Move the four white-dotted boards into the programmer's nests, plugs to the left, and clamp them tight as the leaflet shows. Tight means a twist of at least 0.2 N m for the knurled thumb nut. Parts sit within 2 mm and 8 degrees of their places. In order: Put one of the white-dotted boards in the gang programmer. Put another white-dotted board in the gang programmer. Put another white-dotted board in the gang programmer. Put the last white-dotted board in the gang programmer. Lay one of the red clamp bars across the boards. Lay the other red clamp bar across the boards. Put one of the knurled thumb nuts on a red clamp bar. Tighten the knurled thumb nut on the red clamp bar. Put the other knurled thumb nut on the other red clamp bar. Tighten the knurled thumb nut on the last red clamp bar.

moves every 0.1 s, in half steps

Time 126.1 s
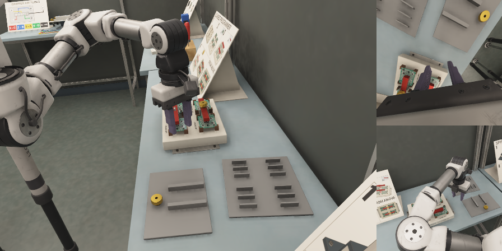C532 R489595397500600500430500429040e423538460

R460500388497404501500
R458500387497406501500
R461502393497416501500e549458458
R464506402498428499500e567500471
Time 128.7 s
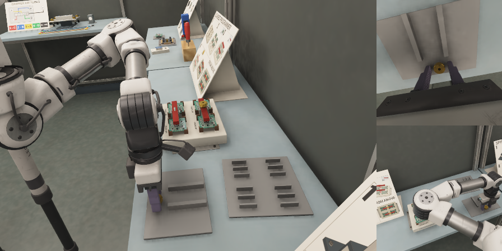C532 R475618360500600499510499400035e453545447

hold
hold
hold
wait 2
R500482500
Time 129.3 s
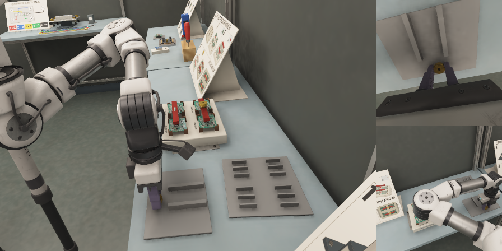C532 R475618360500600499510499400026e453545447

R500462500
R500438504500494500500
R500420509500486500500
R501420519500472500500e471480511
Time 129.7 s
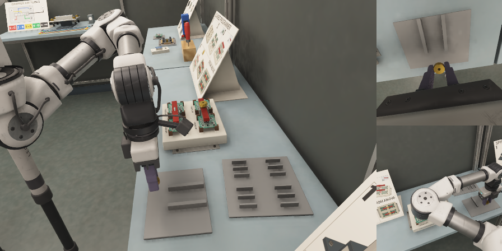C532 R475603362501600500517499402026e449539447

R501434531499458502500e470504520
R504452546499446502500e458502525
R508468559502438501500e443488528
R507484573502428501500
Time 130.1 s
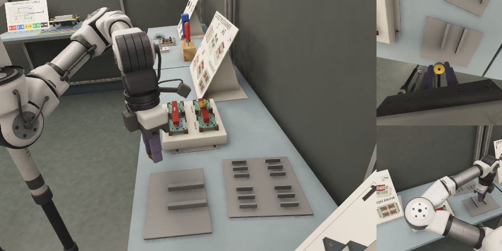C532 R477594373500600500557500418026e439538453

R509496583500418500500e427506537
R509500590500412500500e428522538
R511500595499410502500e423508528
R511500595500408500500e419490518
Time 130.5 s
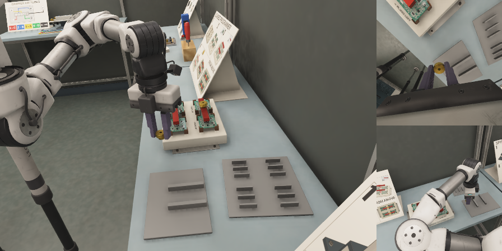C532 R479594392500600499596500472026e422540460

R509500594500408500500
R509500594502410501500
R508500596502410501500
R508498596500410500500
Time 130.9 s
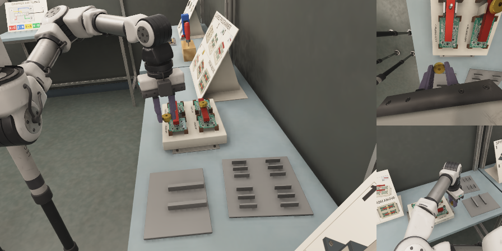C532 R481594413500600500592500540026e406535462

R510498597500416500500
R510500600501434498500e464496498
R510502600503456499500
R508506585500478500500
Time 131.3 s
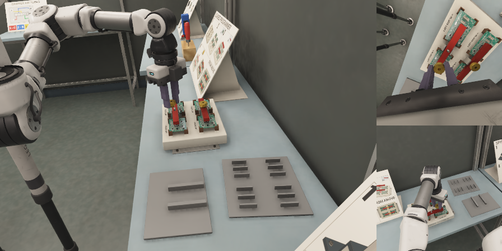C532 R483594435500600500566500575026e397534461

R507512566
R505516540
R502518517
hold
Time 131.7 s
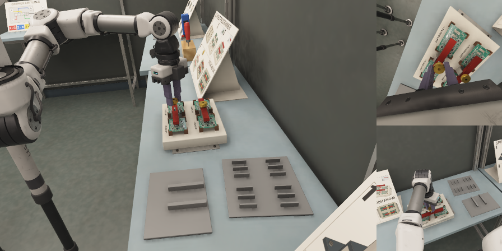C532 R484597442500600499565500576026e396536462

R500502500
R500500500
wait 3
R500502500
R501506498502500501500
R499510497
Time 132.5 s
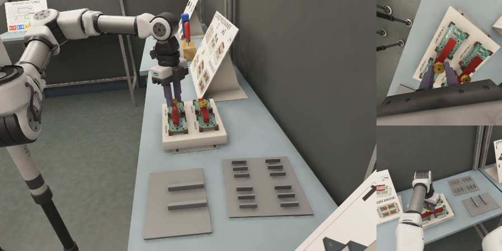C532 R484598442500600500565500576026e396537462

R499510497
R500510500
R500510500
R500508500
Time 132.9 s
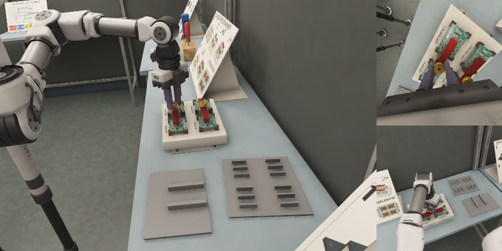C532 R484601442500600500565500576026e396537463

R500506500
R500504500
R500504500
R500504500
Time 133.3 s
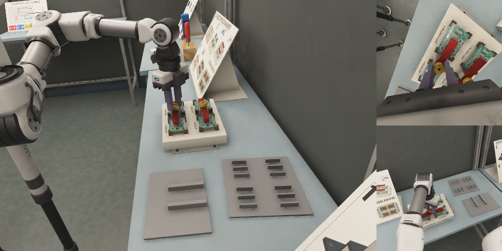C532 R484601442500600500565500576026e397538463

R500500500
hold
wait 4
R500500500500506500500
R500500500500538500500
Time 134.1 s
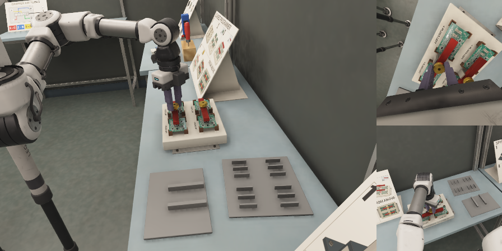C532 R484601442500600500569500572026e397538463

R500500500500572500500
R500500500500598500500
R500500500502612501500
R500500500502616501500
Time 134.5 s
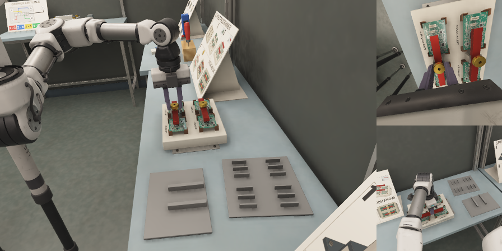C532 R484601442500600501600500504026e397543465

R500500500500616500500e503540511
R500500500500618500500
R500500500500618500500
R500500500500618500500
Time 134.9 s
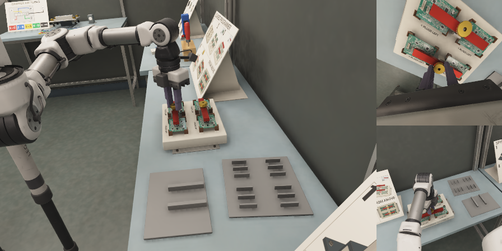C532 R484601442500600500566500425026e397551467

R500500500502618501500
R501500498502618501500
R501502498502618501500
R501502498500618500500e502506501
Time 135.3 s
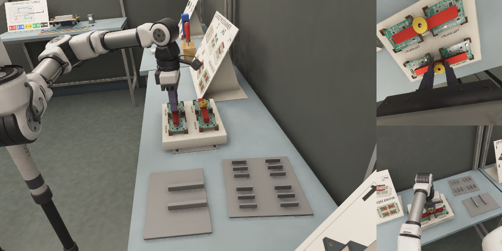C532 R484601442500600500483500401026e399556468

R501502498500618500500e498494499
R499502497500618500500
R499502497502618501500e503514502
R499502497502618501500e498492499
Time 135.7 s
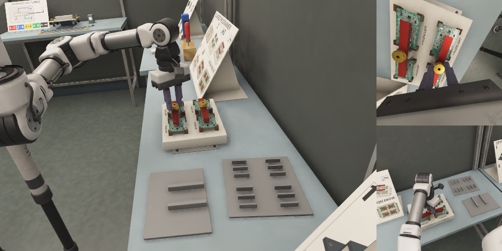C532 R484601442500600500413500451026e399557468

R499502497500618500500
R499502497499618502500
R499502497501620503500e500494500
R498502499500618500500e497486498
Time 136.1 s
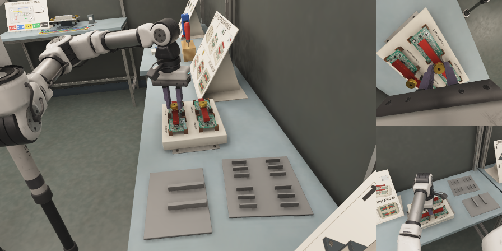C532 R484601442500600500407500538026e399557468

R498502499500618500500
R498502499502618501500e500502500
R498502499502616501500e499486497
R498502499501604503500
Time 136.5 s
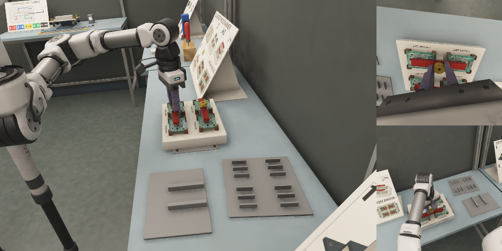C532 R484602442500600500469500595026e398556468

R498502499501584503510
R498502499500550500500
hold
hold
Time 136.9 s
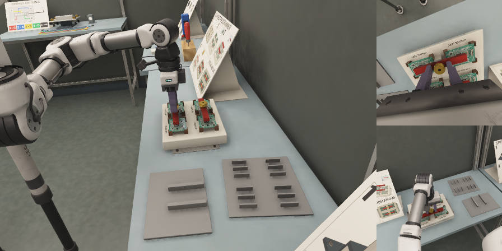C532 R484602442500600500500500600036e399558468

hold
hold
R500500500500462500500
R500500500500424500500
R500498500500400500500
